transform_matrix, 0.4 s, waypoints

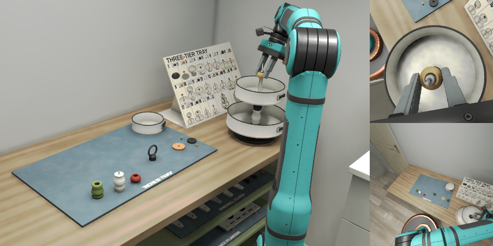R 632 -1 1008, -21 35 -91, 87 50 0, 32. Camera -835 310 1497, 90 -2 -43, 0 -100 4
matrix: -0.453 0.868 -0.205 0.632 0.792 0.497 0.354 -0.001 0.410 -0.002 -0.912 1.008; gripper: 0.032

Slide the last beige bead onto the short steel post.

matrix: -0.453 0.868 -0.204 0.632 0.793 0.496 0.354 -0.001 0.409 -0.001 -0.913 0.945; gripper: 0.001
